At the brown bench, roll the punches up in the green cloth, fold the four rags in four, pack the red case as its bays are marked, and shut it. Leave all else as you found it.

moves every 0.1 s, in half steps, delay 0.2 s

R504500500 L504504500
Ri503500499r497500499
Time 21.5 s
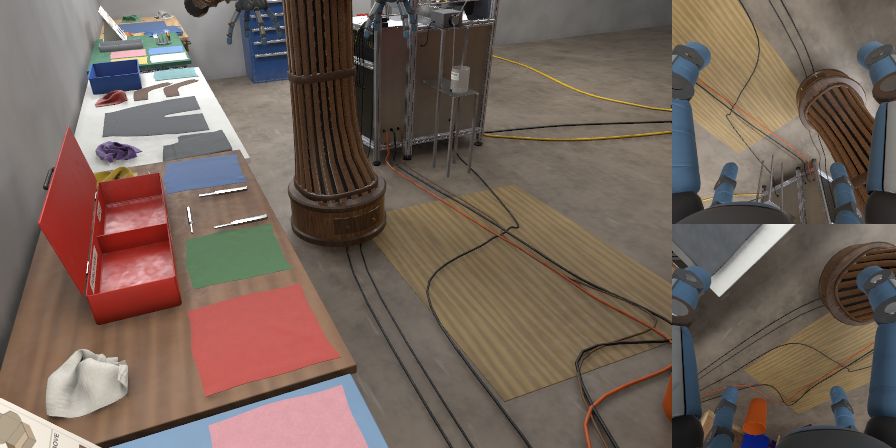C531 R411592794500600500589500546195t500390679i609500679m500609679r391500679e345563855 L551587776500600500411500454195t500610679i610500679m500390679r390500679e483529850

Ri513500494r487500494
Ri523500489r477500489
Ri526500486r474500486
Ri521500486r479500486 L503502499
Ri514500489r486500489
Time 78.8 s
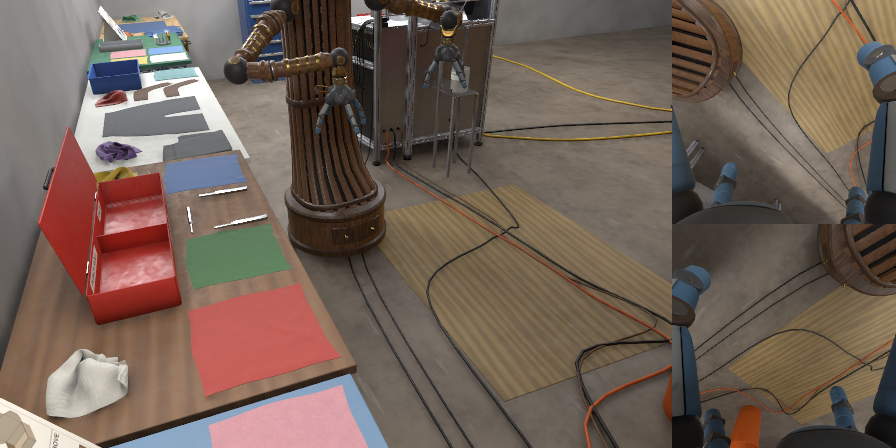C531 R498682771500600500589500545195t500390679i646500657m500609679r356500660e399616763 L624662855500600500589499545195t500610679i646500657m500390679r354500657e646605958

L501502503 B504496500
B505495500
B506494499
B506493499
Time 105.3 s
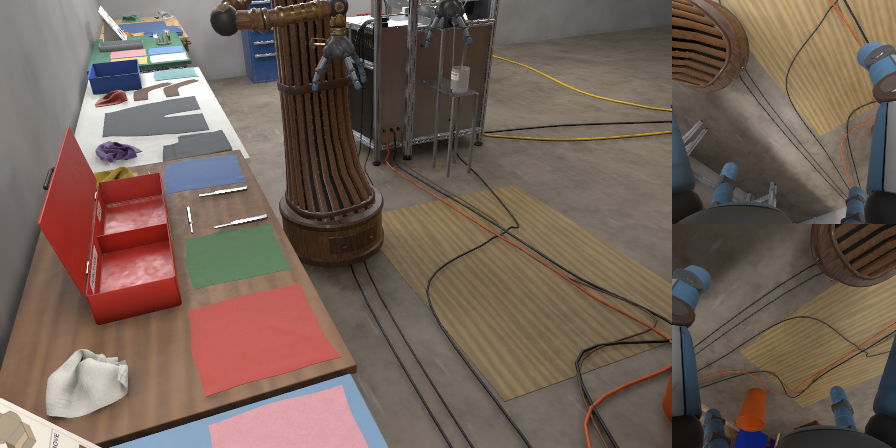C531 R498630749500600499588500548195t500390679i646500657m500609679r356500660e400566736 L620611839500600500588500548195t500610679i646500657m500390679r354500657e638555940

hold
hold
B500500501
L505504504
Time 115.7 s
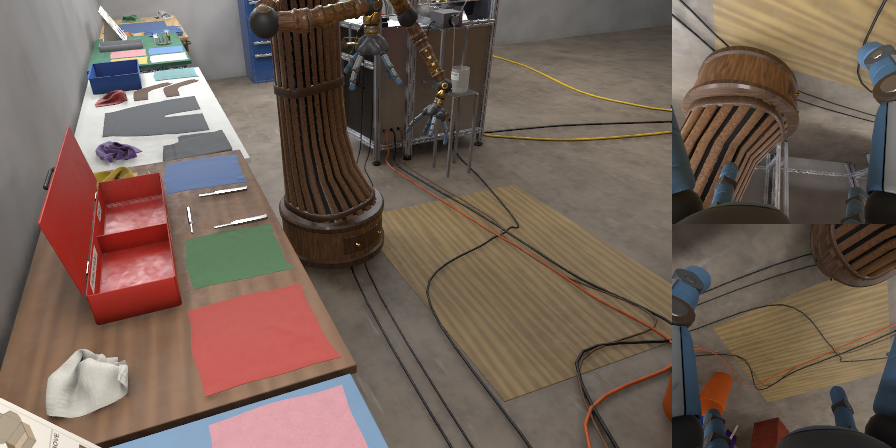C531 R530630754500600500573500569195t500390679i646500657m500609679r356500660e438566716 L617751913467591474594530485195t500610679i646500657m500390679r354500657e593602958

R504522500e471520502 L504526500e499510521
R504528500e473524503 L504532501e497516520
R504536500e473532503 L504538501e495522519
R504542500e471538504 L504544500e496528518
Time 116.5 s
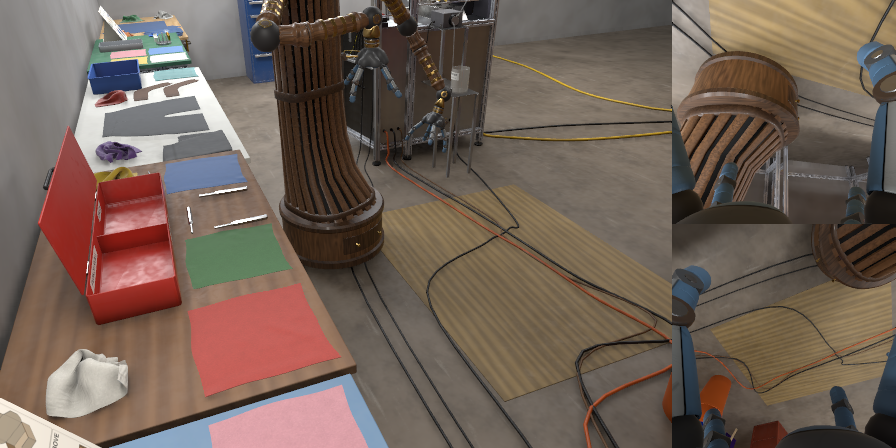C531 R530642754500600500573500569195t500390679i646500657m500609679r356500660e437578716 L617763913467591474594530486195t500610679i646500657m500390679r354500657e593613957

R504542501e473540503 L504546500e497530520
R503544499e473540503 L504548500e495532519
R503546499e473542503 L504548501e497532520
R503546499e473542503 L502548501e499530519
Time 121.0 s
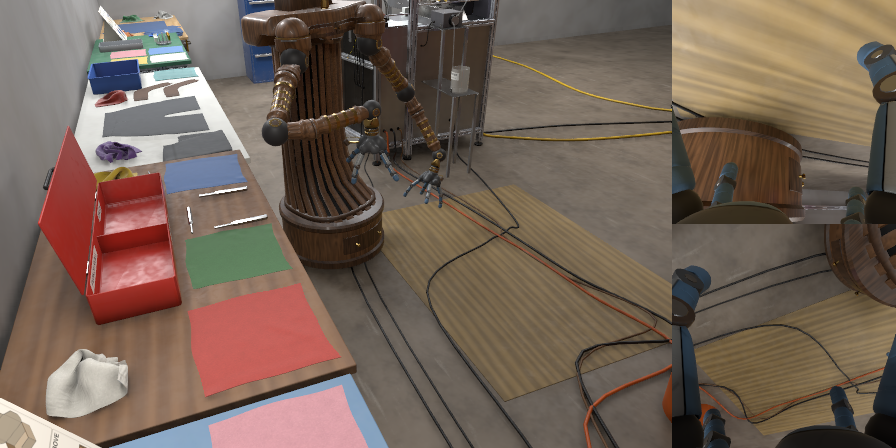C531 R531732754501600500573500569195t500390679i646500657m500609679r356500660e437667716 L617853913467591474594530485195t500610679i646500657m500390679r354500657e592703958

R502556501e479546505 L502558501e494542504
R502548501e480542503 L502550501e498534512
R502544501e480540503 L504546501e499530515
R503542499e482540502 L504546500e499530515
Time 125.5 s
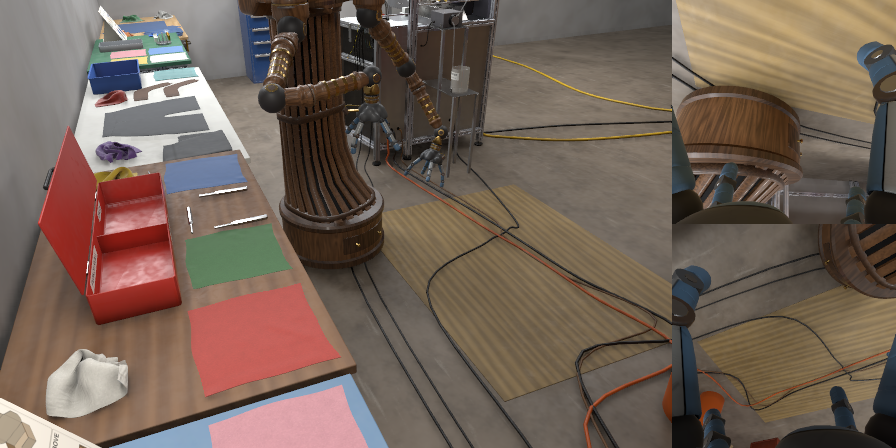C531 R530695754500600500573500569195t500390679i646500657m500609679r356500660e437634716 L617816913467591474594530485195t500610679i646500657m500390679r354500657e593668960

R503462499e477458504 L502466501e499450515
R503462499e477458504 L504466501e497450514
R504462500e477458504 L504466500e497450514
R504462501e477458504 L502464501e498448516
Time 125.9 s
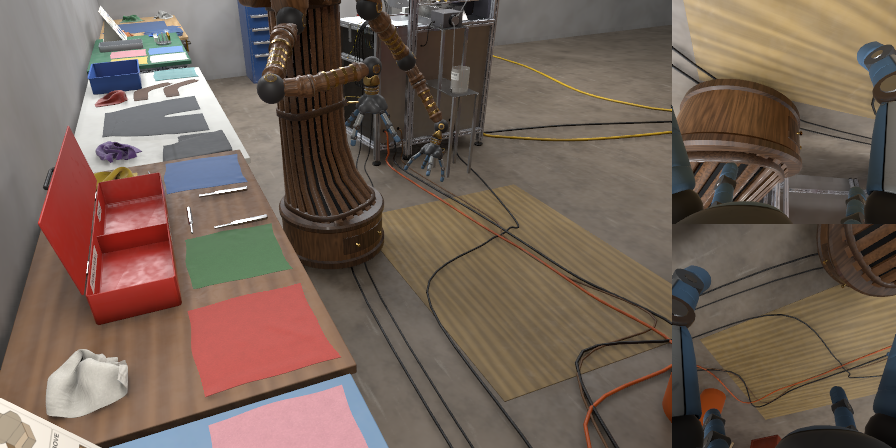C531 R530686754500600500573500569195t500390679i646500657m500609679r356500660e437625716 L617807913467591474594530485195t500610679i646500657m500390679r354500657e593659960

R502462501e475458504 L502464501e498448516
R503460499e475456504 L504462501e498448516
R503460499e476456502 L504462500e498446516
R503462499e475458504 L503466499e499450515
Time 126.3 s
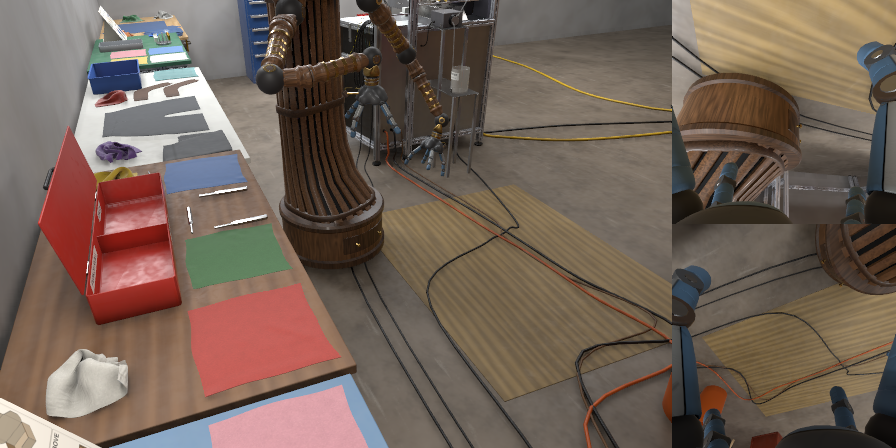C531 R530677754500600500573500569195t500390679i646500657m500609679r356500660e437616716 L617798913467591474594530485195t500610679i646500657m500390679r354500657e593650960

R504464500e475460504 L502468501e497452514
R504464500e475458504 L504466501e496450516
R502462501e475456504 L504464501e497448518
R502462501e475458504 L502464501e498448516
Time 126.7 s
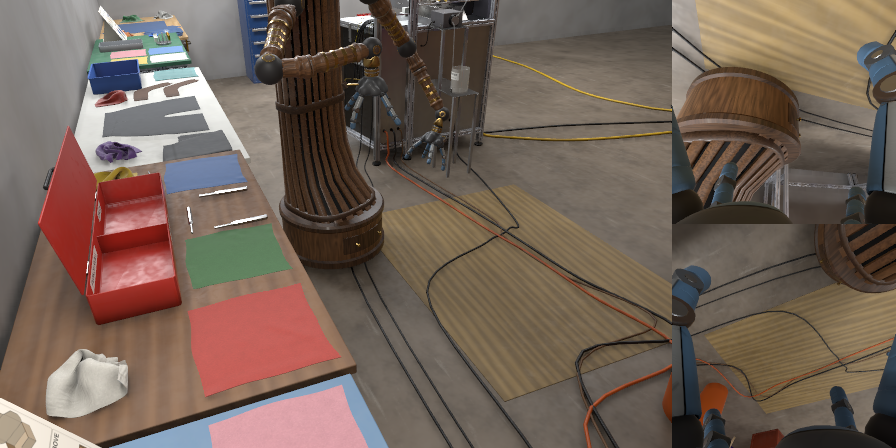C531 R531668754501600500573500569195t500390679i646500657m500609679r356500660e437607716 L617789913467591474594530485195t500610679i646500657m500390679r354500657e593642960

R503462499e475458504 L502466501e497450514
R504468500e474460505 L504470500e496454509
R504474500e473462505 L504478500e496458505
R503480499e473472505 L504484500e496464509
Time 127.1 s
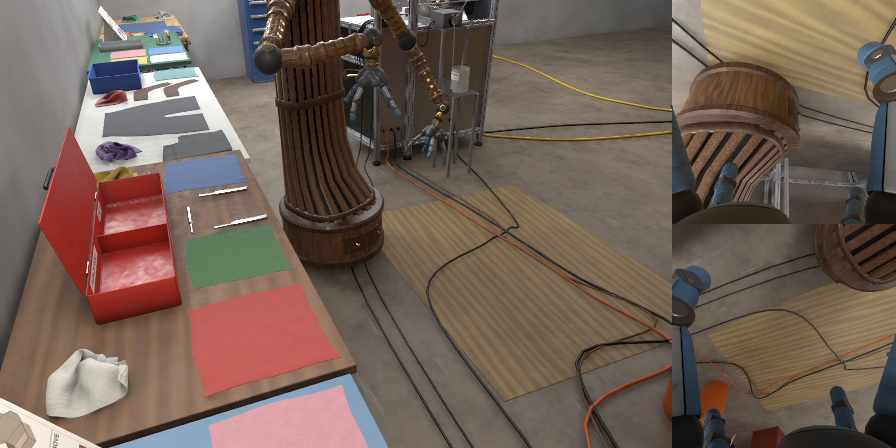C531 R530660754500600500573500569195t500390679i646500657m500609679r356500660e437598716 L617781914467591474594530485195t500610679i646500657m500390679r354500657e593633959

R503486499e473482505 L504490501e498472516
Re473490503 L504496501e497478520
R504498500
hold
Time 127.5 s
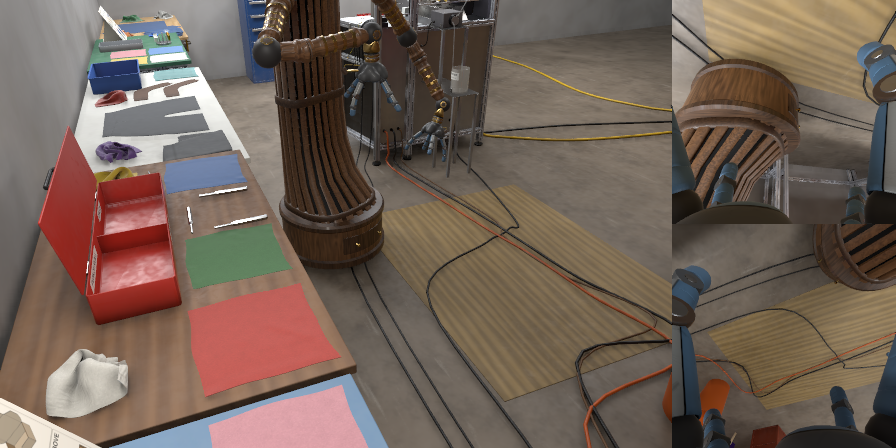C531 R530656754500600500573500569195t500390679i646500657m500609679r356500660e437592716 L617776913467591474594530485195t500610679i646500657m500390679r354500657e593627958

hold
hold
R502496501e473492503 L504498501e497482520
R502482501e473478503 L504484501e497468520
R504466500e473464503 L504470501e497454520
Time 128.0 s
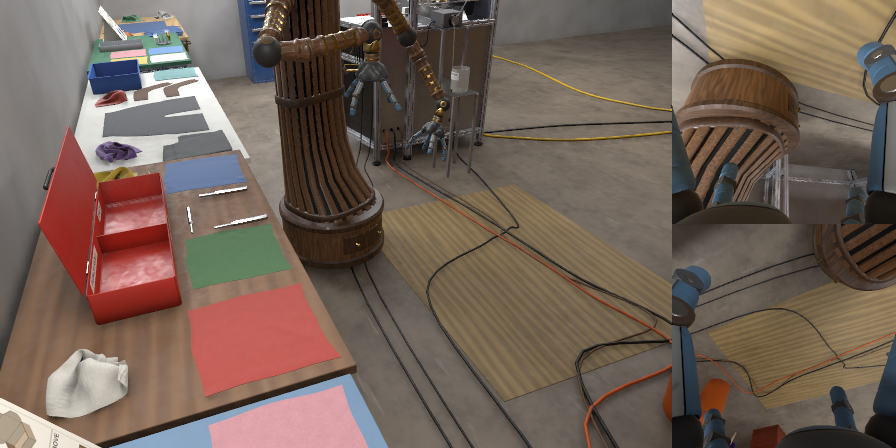C531 R530655754500600500573500569195t500390679i646500657m500609679r356500660e437591716 L617776913467591474594530485195t500610679i646500657m500390679r354500657e593627958

R504454500e476456502 L504458501e498444523
R503452499e474454501 L504456501e497440525
R503456499e473454503 L504458501e498444523
R504462500e473458503 L503464499e496448518
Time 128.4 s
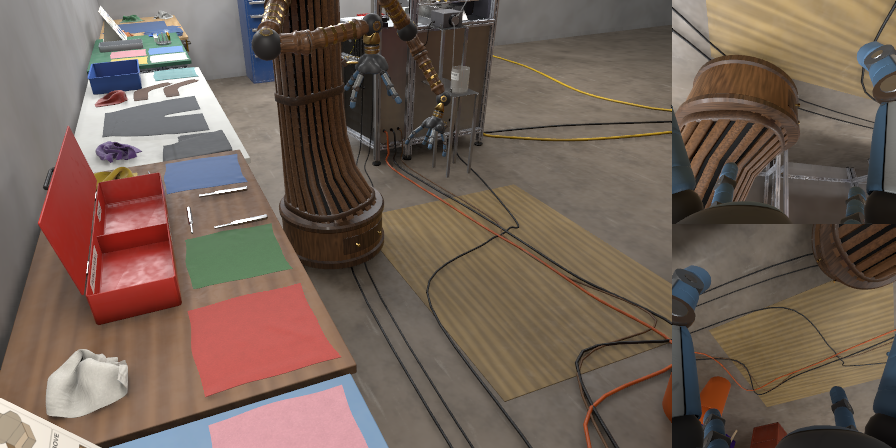C531 R530646754501600500573500569195t500390679i646500657m500609679r356500660e438585716 L617767914467591474594530485195t500610679i646500657m500390679r354500657e593620959

R504464500e473458503 L503466499e496450516
R503464499e473458505 L504466500e496450516
R503462499e471458504 L504464500e496448516
R504464501e473458505 L504468500e497450514
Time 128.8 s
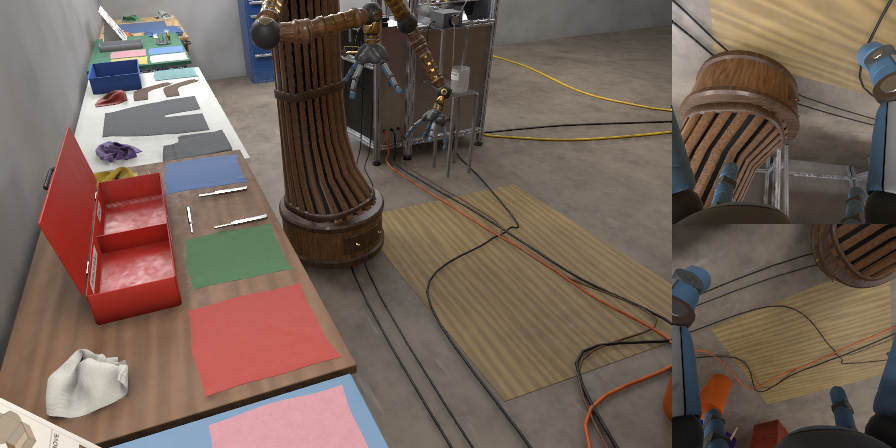C531 R530637754500600500573500569195t500390679i646500657m500609679r356500660e438575716 L617758913467591474594530485195t500610679i646500657m500390679r354500657e593610960

R504474501e470462506 L504478501e495458507
R504490500 L504492501e495474509
hold
L504506500
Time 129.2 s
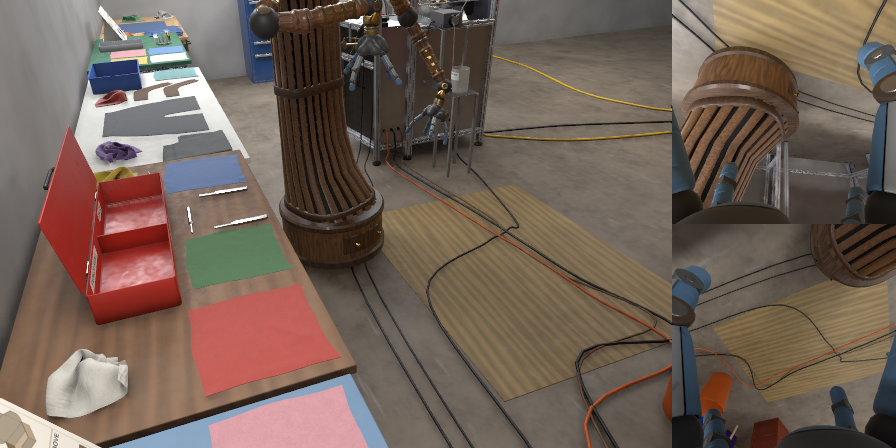C531 R530630754500600500573500569195t500390679i646500657m500609679r356500660e438567716 L617751913467591474594530485195t500610679i646500657m500390679r354500657e593602958

hold
hold
L506466485503492499500
L506426468508486496500
L503408465508484496500e530406580
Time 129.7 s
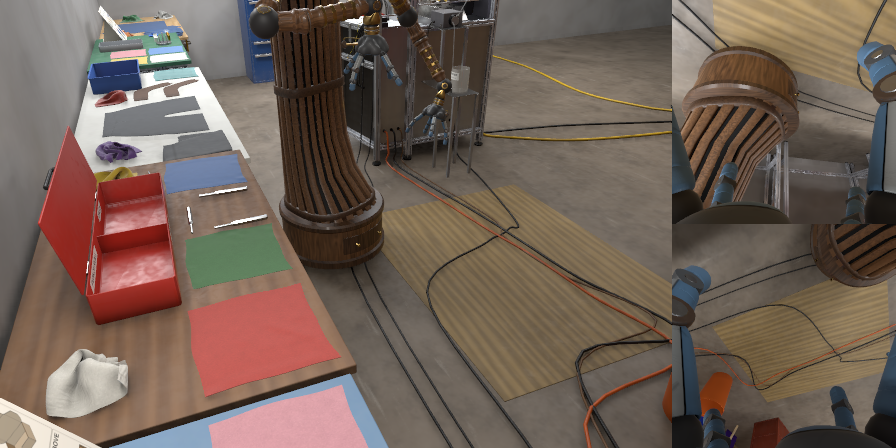C531 R530630754500600500573500569195t500390679i646500657m500609679r356500660e438566716 L617751913467591474594530485195t500610679i646500657m500390679r354500657e593602958

R503502499 L501410462508482496500e529410564
L501410462507482498500e525416554
L502410460505482498500
L504410461505484498500
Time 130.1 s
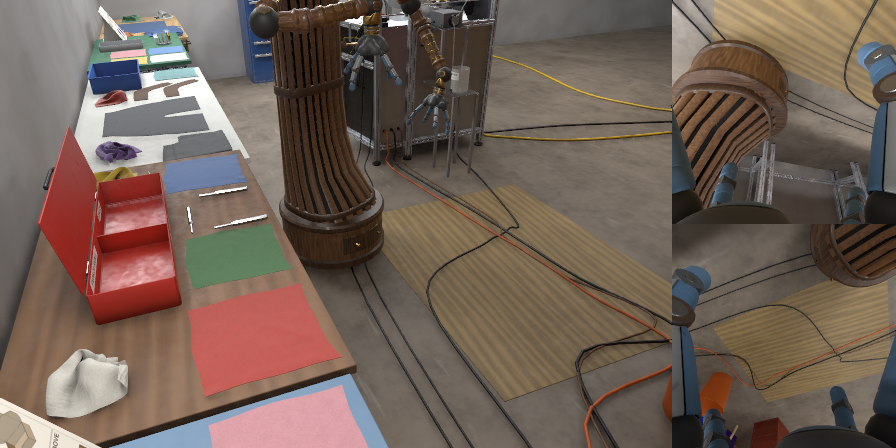C531 R530630754500600500573500569195t500390679i646500657m500609679r356500660e438566716 L617733906474594477596527498195t500610679i646500657m500390679r354500657e599586971

L504410461507484498500
L506410462507482498500
L505410463507482498500
L506410462507484498500
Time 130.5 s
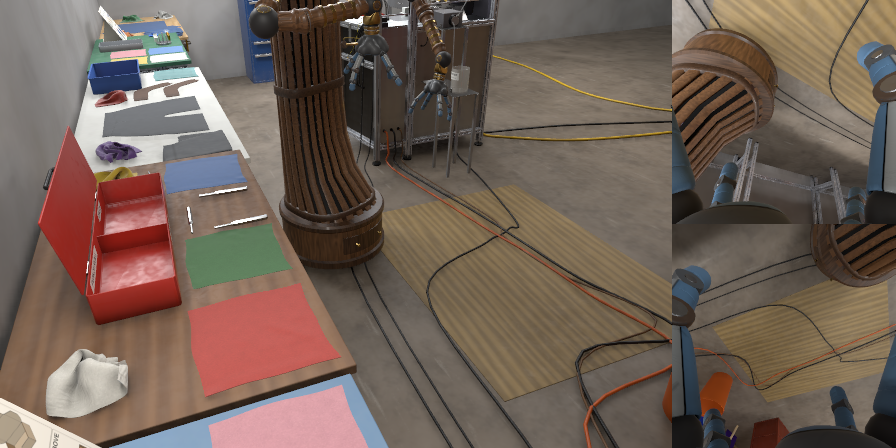C531 R530630754500600500573500569195t500390679i646500657m500609679r356500660e438566716 L618712898479596479596523512195t500610679i646500657m500390679r354500657e603572977

L504412461508484496500e526438512
L504412461508482496500e530438505
L504410461507484498500e516454508
L506410462507484498500e508468507
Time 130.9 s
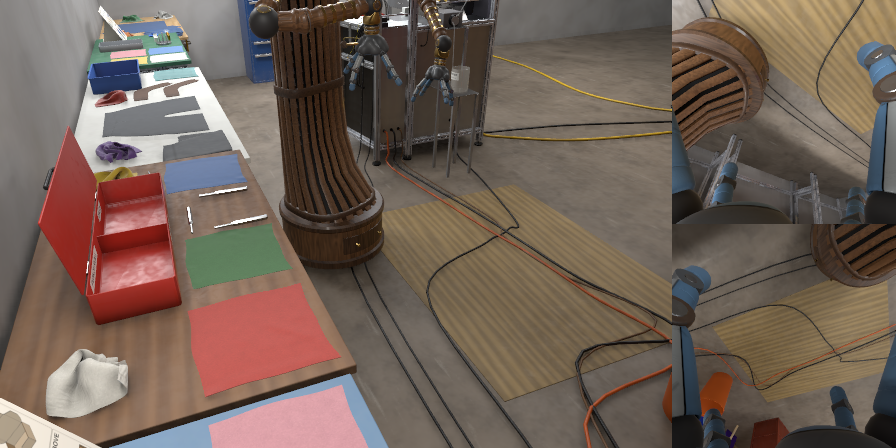C531 R530630754500600500573500569195t500390679i646500657m500609679r356500660e438566716 L618692890485597482595519526195t500610679i646500657m500390679r354500657e607562980

L506412462508484496500e511470504
L506412462508484496500
L506412462507482498500
L505412459507482498500
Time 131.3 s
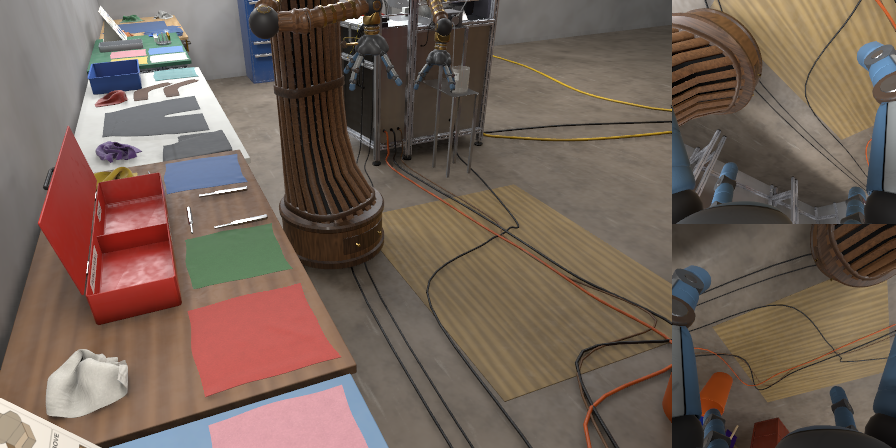C531 R530630754500600500573500569195t500390679i646500657m500609679r356500660e438566716 L618672881490599486591514539195t500610679i646500657m500390679r354500657e612553980

L504412461508484496500
L506410462508484496500
L507410460508484496500
L506412462508484496500
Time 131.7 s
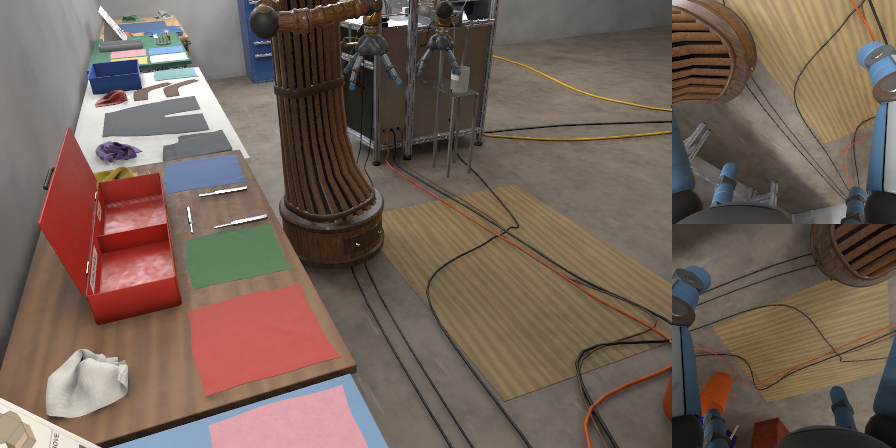C531 R530630754500600500573500569195t500390679i646500657m500609679r356500660e438566716 L618651873495599491585509552195t500610679i646500657m500390679r354500657e618547977

L506412462507484498500
L506412462509482499500
L506418462510484497500
L503450475
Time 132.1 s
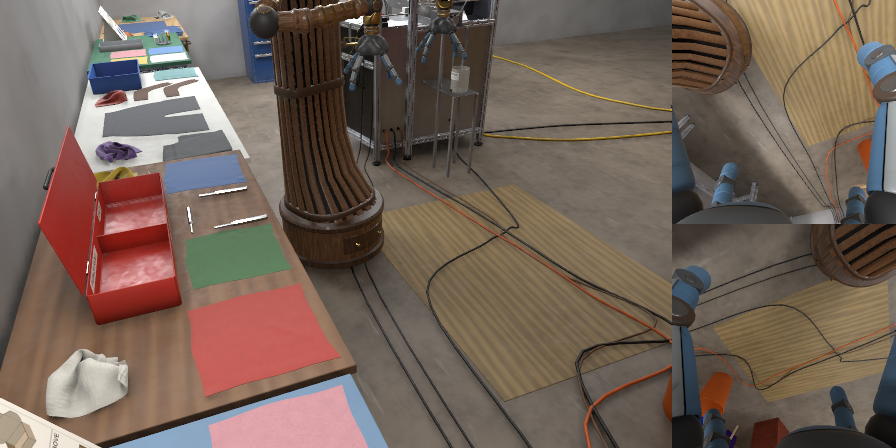C531 R530630754500600500573500569195t500390679i646500657m500609679r356500660e438566716 L619631865499600496578503563195t500610679i646500657m500390679r354500657e626540970

L504486491502498501500
hold
L506504502
hold
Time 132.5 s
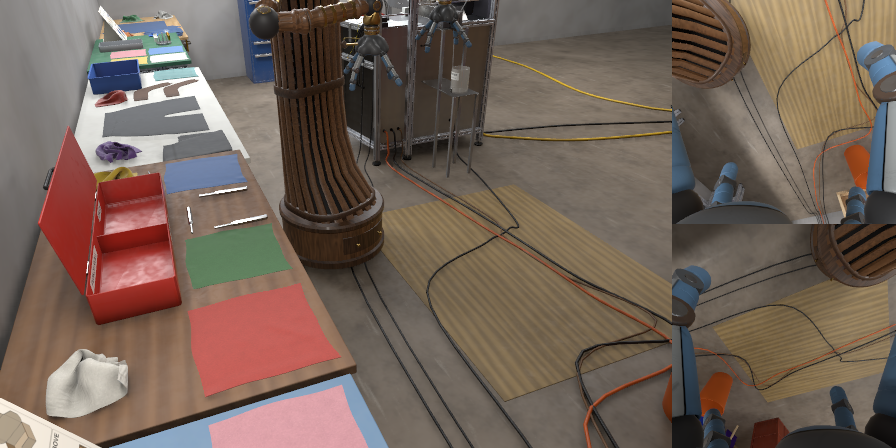C531 R530630754500600500573500569195t500390679i646500657m500609679r356500660e438566716 L619619860501600501573499568195t500610679i646500657m500390679r354500657e632535963

hold
B502498502
B510492505
B522484509
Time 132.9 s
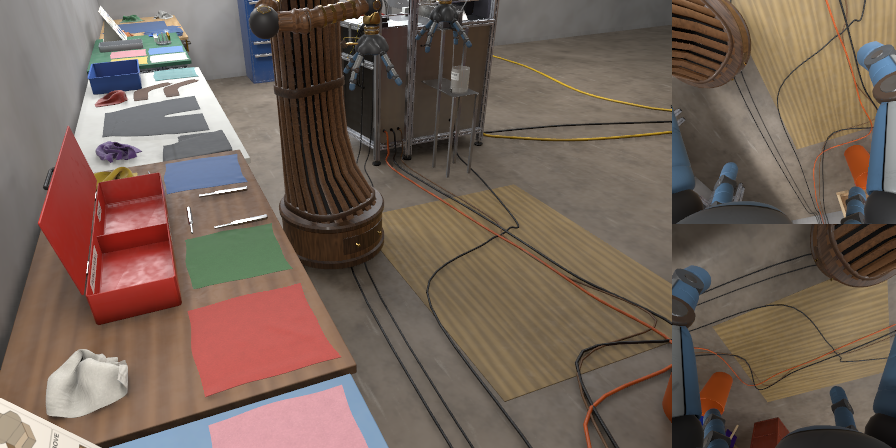C531 R530630754501600500573500569195t500390679i646500657m500609679r356500660e438566716 L619619860500600500573500569195t500610679i646500657m500390679r354500657e632535963

B533477513
B541472516
B546469518
B548469519
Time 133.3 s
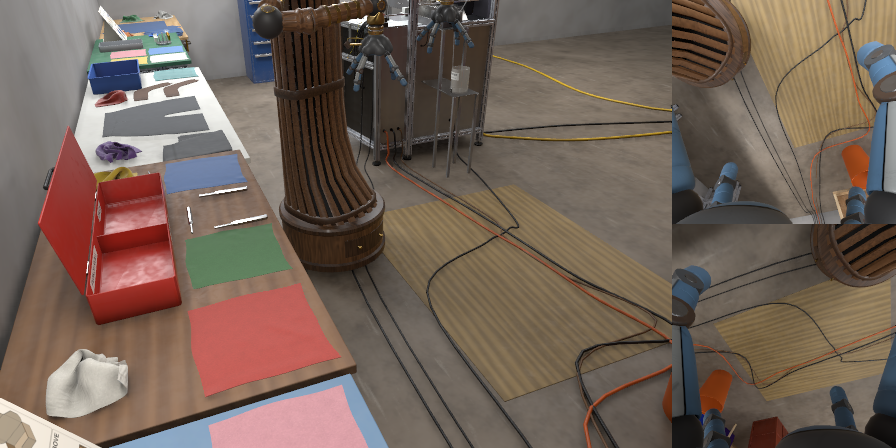C531 R534630749500600499571500570195t500390679i646500657m500609679r356500660e442566705 L620619857500600500571500570195t500610679i646500657m500390679r354500657e631535956

B545473519
B538477516
B527482512
B516489508
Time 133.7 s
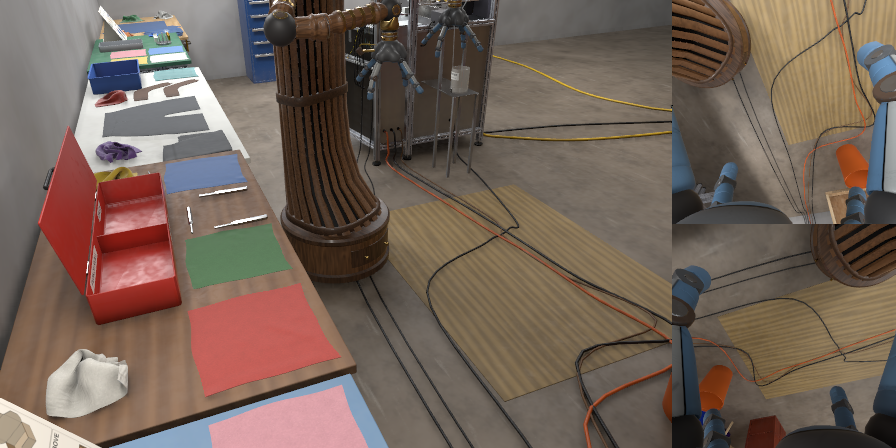C531 R546631724500600500567500575195t500390679i646500657m500609679r356500660e453566679 L626620837500600501567499574195t500610679i646500657m500390679r354500657e629535941

B507495503
B507493503
B515484507
B526474513
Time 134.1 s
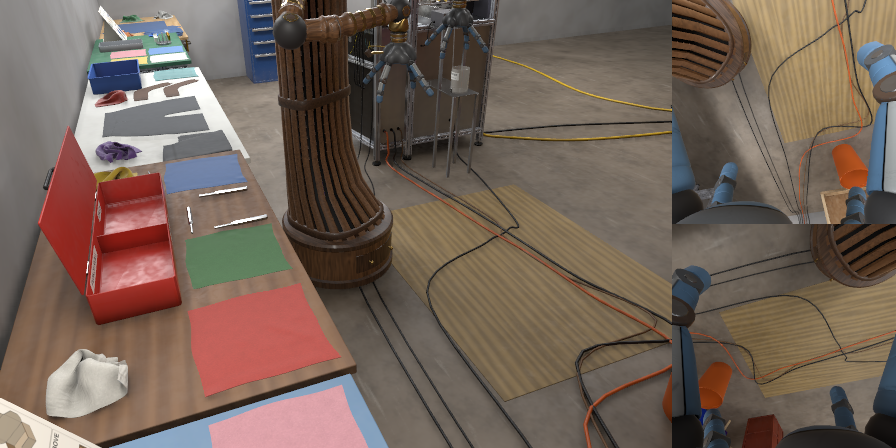C531 R552631716500600500565500576195t500390679i646500657m500609679r356500660e459566669 L628620831500600501565500576195t500610679i646500657m500390679r354500657e629535935

B535466516
B542461518
B544458519
B543459520
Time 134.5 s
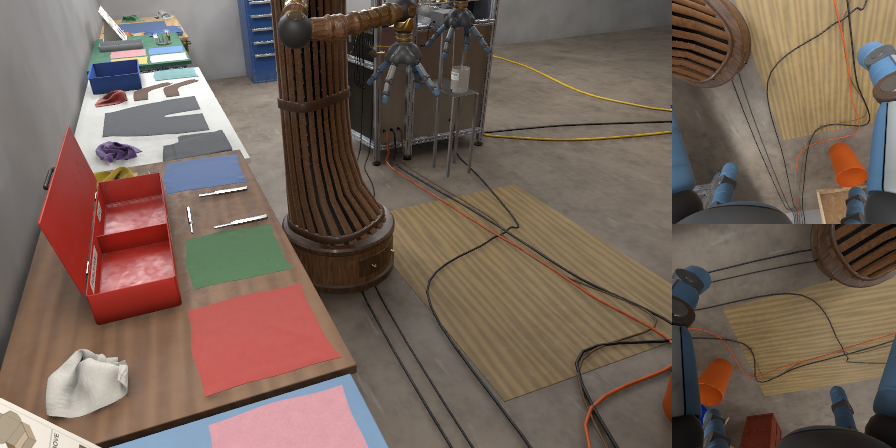C531 R557630706500600499562500578195t500390679i646500657m500609679r356500660e466566654 L630620824500600500562500578195t500610679i646500657m500390679r354500657e628535925

B539463519
B534469516
B525476512
B516485507
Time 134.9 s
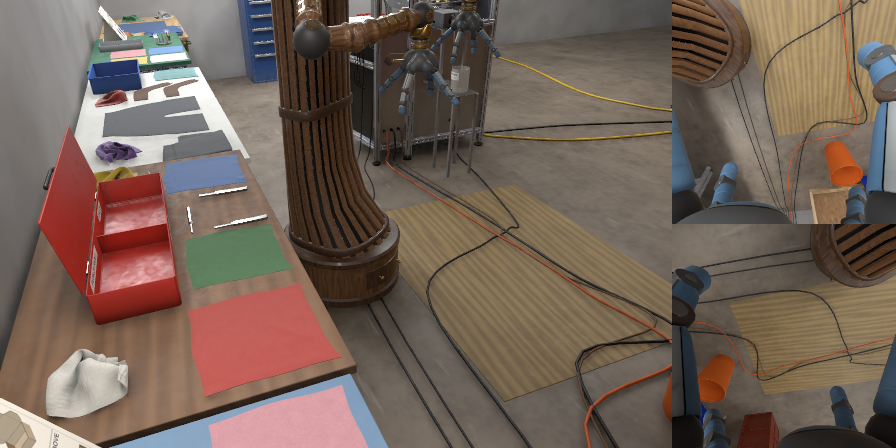C531 R567631683500600500557500582195t500390679i646500657m500609679r356500660e480566627 L633620804500600501558499582195t500610679i646500657m500390679r354500657e624535908

hold
hold
hold
hold
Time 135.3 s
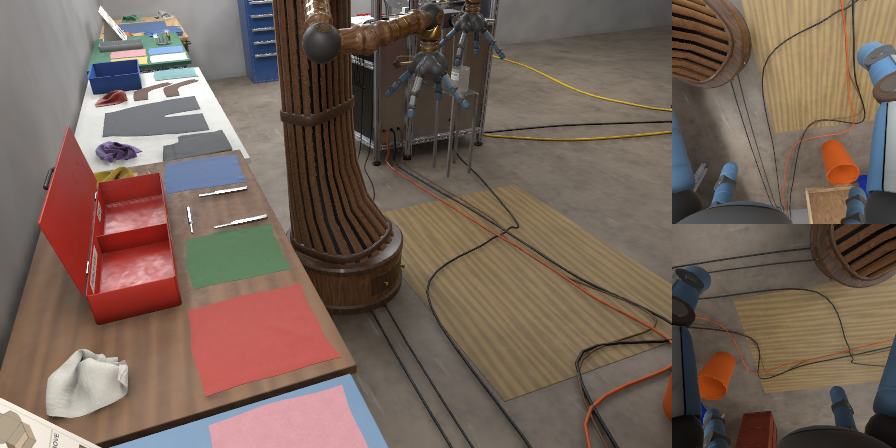C531 R572631674500600500555500583195t500390679i646500657m500609679r356500660e486566617 L635620797500600501556499583195t500610679i646500657m500390679r354500657e624535901

hold
hold
hold
hold
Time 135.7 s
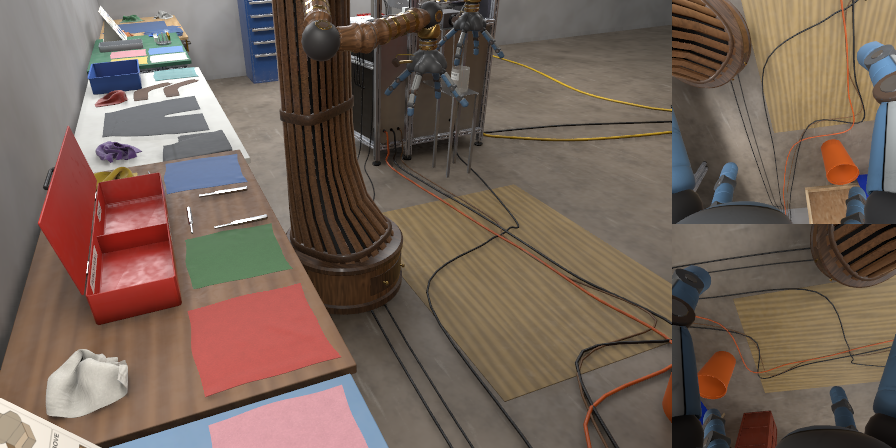C531 R572630676500600500555500583195t500390679i646500657m500609679r356500660e486566617 L635620800500600500556500583195t500610679i646500657m500390679r354500657e624535901

hold
hold
hold
B500500498
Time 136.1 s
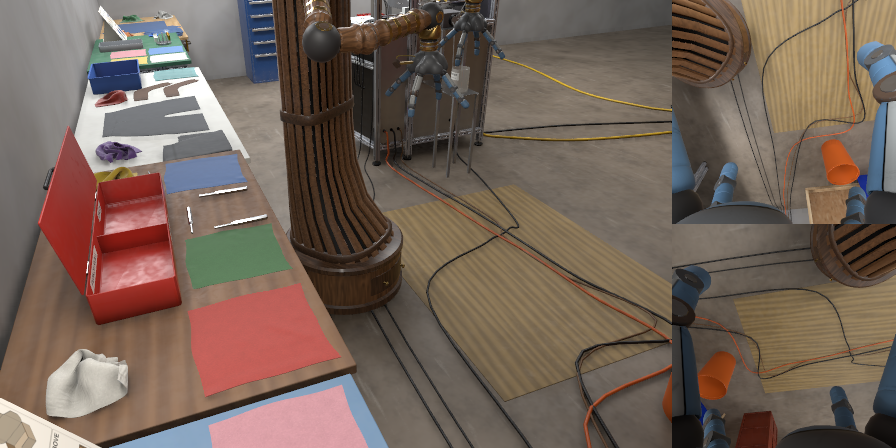C531 R572631675500600500555500583195t500390679i646500657m500609679r356500660e486566617 L635620798500600500556500583195t500610679i646500657m500390679r354500657e624535901

B500499494
B501499490
B501499488
B501498486
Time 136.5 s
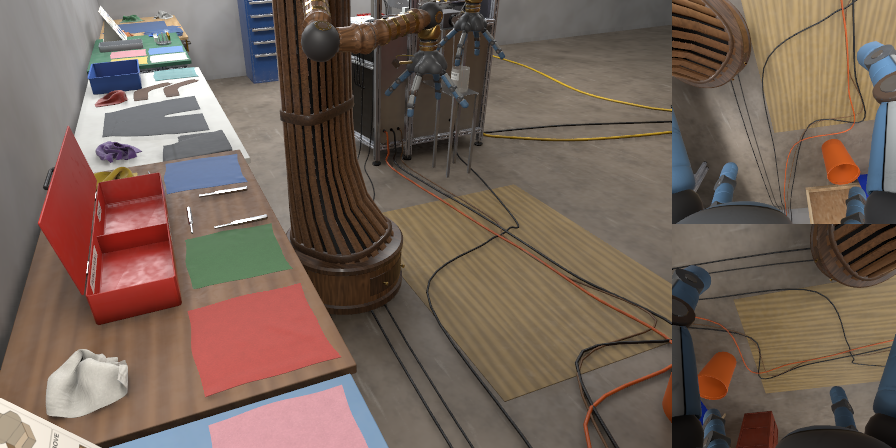C531 R572631675500600500556500583195t500390679i646500657m500609679r356500660e484566617 L635620798500600500556500583195t500610679i646500657m500390679r354500657e625535900

B500498485
B500498484
B501499485
B501499488
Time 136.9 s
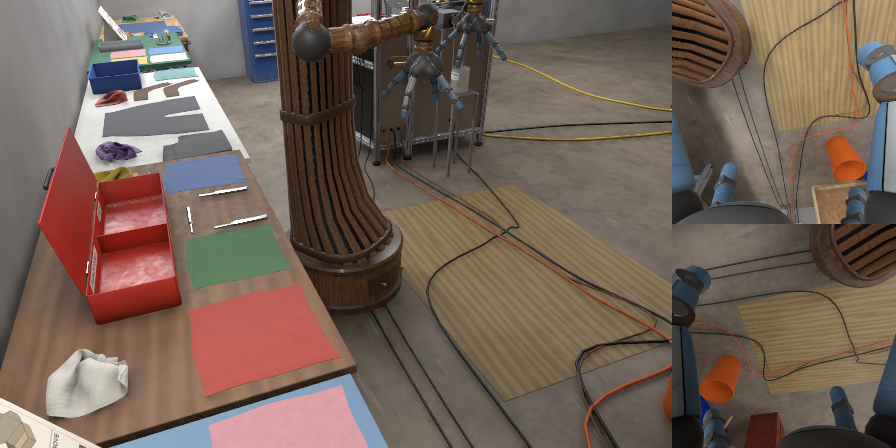C531 R567631671500600500559500580195t500390679i646500657m500609679r356500660e477566617 L636620791500600500560500580195t500610679i646500657m500390679r354500657e629535894

B500499491
B500499494
hold
hold
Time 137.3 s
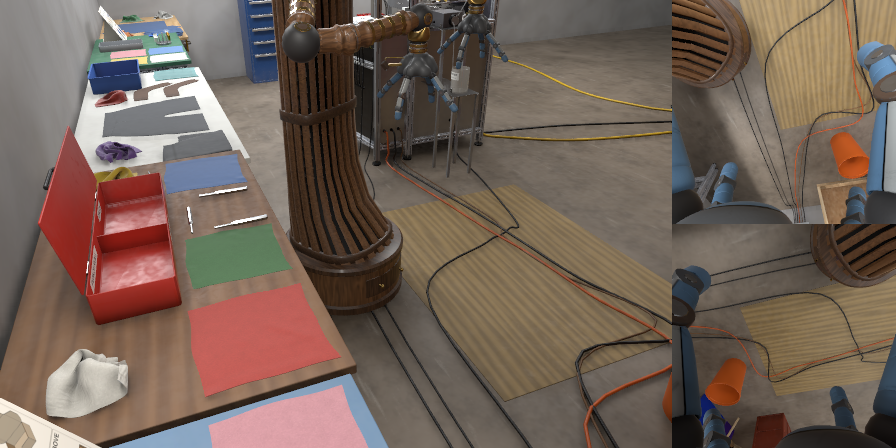C531 R562631668500600500562500578195t500390679i646500657m500609679r356500660e471566617 L636620785500600501563500578195t500610679i646500657m500390679r354500657e633535888

hold
hold
hold
hold
hold
